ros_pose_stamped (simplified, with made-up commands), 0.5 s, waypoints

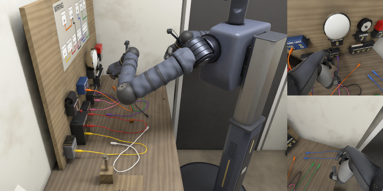R 520 -59 214, 22 49 -84, 75 -64 -18, 11, tips 17 29 107, 17 66 108, 7 43 74, -10 40 66, -22 39 60. L 569 287 188, 37 -37 -86, -55 -82 12, 11, tips 18 -29 106, 18 -65 108, 6 -43 74, -10 -40 66, -21 -39 60. Base. Camera -471 981 781, 65 -57 -51, -65 -76 1
right_pose: {position: {x: 0.5204, y: -0.0591, z: 0.2139}, orientation: {x: -0.881, y: -0.381, z: -0.206, w: 0.190}}
right_gripper: {position: 0.0106}
right_thumb: {thumb_x: 0.0174, thumb_y: 0.0288, thumb_z: 0.1066}
right_index: {index_x: 0.0173, index_y: 0.0657, index_z: 0.1083}
right_middle: {middle_x: 0.0067, middle_y: 0.0431, middle_z: 0.0737}
right_ring: {ring_x: -0.0097, ring_y: 0.0404, ring_z: 0.0658}
right_little: {little_x: -0.0215, little_y: 0.0392, little_z: 0.0597}
left_pose: {position: {x: 0.5689, y: 0.2869, z: 0.1877}, orientation: {x: 0.926, y: -0.267, z: 0.235, w: 0.130}}
left_gripper: {position: 0.0106}
left_thumb: {thumb_x: 0.0176, thumb_y: -0.0286, thumb_z: 0.1062}
left_index: {index_x: 0.0176, index_y: -0.0652, index_z: 0.1075}
left_middle: {middle_x: 0.0063, middle_y: -0.0432, middle_z: 0.0742}
left_ring: {ring_x: -0.0099, ring_y: -0.0401, ring_z: 0.0660}
left_little: {little_x: -0.0211, little_y: -0.0387, little_z: 0.0596}
base: {forward: 0.0000, left: 0.0000, turn_left: 0.000}

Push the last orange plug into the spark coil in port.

right_pose: {position: {x: 0.5200, y: -0.0591, z: 0.2140}, orientation: {x: -0.881, y: -0.381, z: -0.207, w: 0.190}}
right_gripper: {position: 0.0105}
right_thumb: {thumb_x: 0.0172, thumb_y: 0.0288, thumb_z: 0.1071}
right_index: {index_x: 0.0173, index_y: 0.0656, index_z: 0.1083}
right_middle: {middle_x: 0.0066, middle_y: 0.0433, middle_z: 0.0735}
right_ring: {ring_x: -0.0095, ring_y: 0.0403, ring_z: 0.0650}
right_little: {little_x: -0.0211, little_y: 0.0392, little_z: 0.0590}
left_pose: {position: {x: 0.6824, y: 0.1987, z: 0.0703}, orientation: {x: 0.955, y: -0.130, z: 0.263, w: 0.044}}
left_gripper: {position: 0.0109}
left_thumb: {thumb_x: 0.0176, thumb_y: -0.0285, thumb_z: 0.1062}
left_index: {index_x: 0.0176, index_y: -0.0650, index_z: 0.1075}
left_middle: {middle_x: 0.0063, middle_y: -0.0433, middle_z: 0.0742}
left_ring: {ring_x: -0.0099, ring_y: -0.0402, ring_z: 0.0657}
left_little: {little_x: -0.0213, little_y: -0.0391, little_z: 0.0593}
